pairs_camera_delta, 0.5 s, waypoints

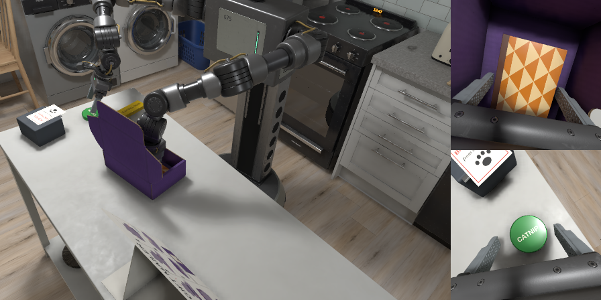R -535 -189 1476, -48 76 43, -37 -62 69, 96. L -276 60 1287, -24 65 72, 62 -47 63, 110. Camera 918, 8 -76 -65

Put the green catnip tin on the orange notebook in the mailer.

R: position x=+0 y=+0 z=+0 | L: position x=+11 y=-68 z=-60 rotation rx=+0.1 ry=-0.6 rz=-0.8
